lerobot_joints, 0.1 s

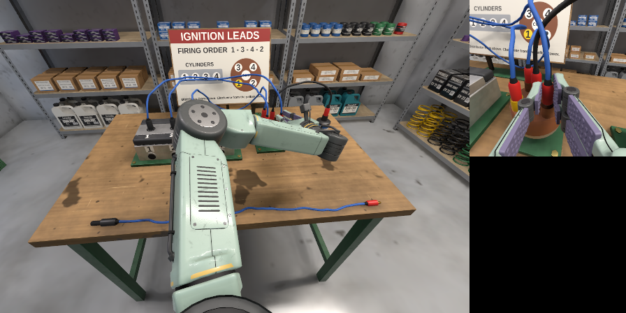R joints -10 107 107 101 152 94 -111, 869 -257 155, 96 22 -19, 23 -97 1, 15. Torso joints 603. Base. Head -6 42. Camera 239 -9 540, 74 -8 -66, -11 -99 0
{"j1.pos": -10.0, "j2.pos": 106.7, "j3.pos": 107.4, "j4.pos": 100.5, "j5.pos": 152.3, "j6.pos": 94.1, "j7.pos": -111.4, "grip.pos": 13, "t1.pos": 602.9, "forward.pos": 0.0, "left.pos": 0.0, "turn_left.pos": 0.0, "pan.pos": -6.1, "tilt.pos": 41.6}

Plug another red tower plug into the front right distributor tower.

{"j1.pos": -10.1, "j2.pos": 105.8, "j3.pos": 107.8, "j4.pos": 100.1, "j5.pos": 151.8, "j6.pos": 93.4, "j7.pos": -111.1, "grip.pos": 0, "t1.pos": 602.6, "forward.pos": 0.0, "left.pos": 0.0, "turn_left.pos": 0.0, "pan.pos": -6.1, "tilt.pos": 41.6}
